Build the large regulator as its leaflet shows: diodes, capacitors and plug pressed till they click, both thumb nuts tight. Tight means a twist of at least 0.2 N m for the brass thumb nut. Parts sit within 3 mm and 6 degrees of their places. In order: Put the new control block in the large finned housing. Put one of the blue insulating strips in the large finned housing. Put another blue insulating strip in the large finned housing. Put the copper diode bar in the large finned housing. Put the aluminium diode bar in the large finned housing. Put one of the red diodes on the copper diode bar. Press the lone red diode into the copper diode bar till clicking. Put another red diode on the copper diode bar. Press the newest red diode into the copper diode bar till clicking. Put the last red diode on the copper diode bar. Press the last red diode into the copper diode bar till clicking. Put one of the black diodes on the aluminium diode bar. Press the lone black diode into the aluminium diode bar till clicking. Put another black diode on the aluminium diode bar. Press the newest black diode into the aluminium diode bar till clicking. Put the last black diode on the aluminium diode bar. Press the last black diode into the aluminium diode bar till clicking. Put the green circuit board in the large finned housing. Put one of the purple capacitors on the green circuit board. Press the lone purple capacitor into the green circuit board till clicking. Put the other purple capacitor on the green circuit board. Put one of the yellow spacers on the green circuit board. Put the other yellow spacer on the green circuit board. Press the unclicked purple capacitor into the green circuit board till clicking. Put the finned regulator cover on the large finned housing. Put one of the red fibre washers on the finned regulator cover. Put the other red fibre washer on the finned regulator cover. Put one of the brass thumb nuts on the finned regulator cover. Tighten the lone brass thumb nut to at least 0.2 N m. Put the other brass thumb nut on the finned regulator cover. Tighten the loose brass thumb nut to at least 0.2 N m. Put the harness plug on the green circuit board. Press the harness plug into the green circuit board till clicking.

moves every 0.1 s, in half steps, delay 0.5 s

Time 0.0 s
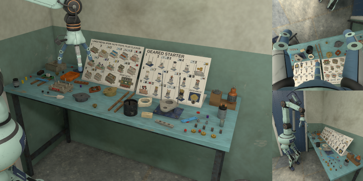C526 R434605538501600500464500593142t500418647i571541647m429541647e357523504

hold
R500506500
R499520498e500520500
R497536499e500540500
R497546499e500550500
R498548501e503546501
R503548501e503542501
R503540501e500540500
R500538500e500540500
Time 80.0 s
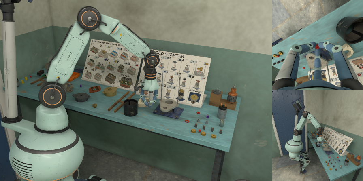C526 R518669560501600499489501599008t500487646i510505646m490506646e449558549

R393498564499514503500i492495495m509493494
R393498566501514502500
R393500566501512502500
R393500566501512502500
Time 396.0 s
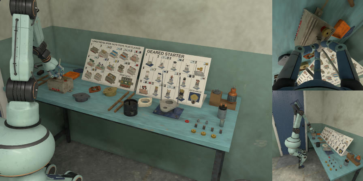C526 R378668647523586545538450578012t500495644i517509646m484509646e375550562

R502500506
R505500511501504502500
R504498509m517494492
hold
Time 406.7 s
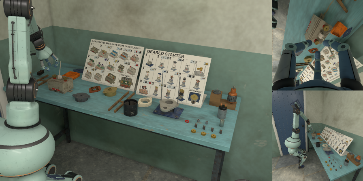C526 R372648636518591537540459582035t500474647i522513646m478513647e378546542

hold
hold
hold
hold
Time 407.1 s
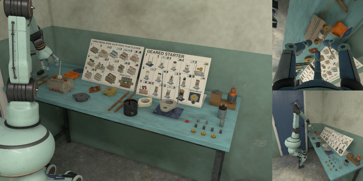C526 R372649636518591536540459582035t500474647i522513646m478513647e378546542

hold
hold
hold
hold
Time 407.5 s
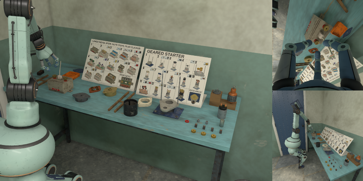C526 R372649636518591536540459582035t500474647i522513646m478513647e378546542

done
